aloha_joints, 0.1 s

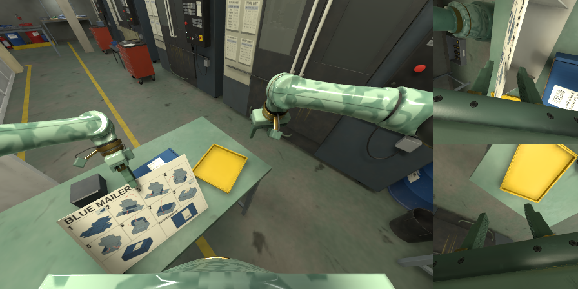R joints 93 38 -94 101 104 -93 85, 510 -166 354, 29 3 -96, -12 99 -1, 60. L joints 93 59 -114 96 146 -93 3, 360 295 265, -39 -31 -87, 69 53 -50, 40. Torso joints 532. Base. Head 0 46. Camera 100 0 721, 69 0 -72, 0 -100 0
[1.618, 1.031, -1.986, 1.675, 2.541, -1.618, 0.057, 0.36, 1.616, 0.671, -1.638, 1.758, 1.813, -1.622, 1.485, 0.55, 0.532, 0.000, 0.000, 0.000, -0.001, 0.803]

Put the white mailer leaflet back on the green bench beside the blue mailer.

[1.671, 1.030, -1.977, 1.634, 2.616, -1.714, 0.079, 0.37, 1.616, 0.671, -1.638, 1.758, 1.813, -1.622, 1.485, 0.55, 0.532, 0.000, 0.000, 0.000, 0.001, 0.803]
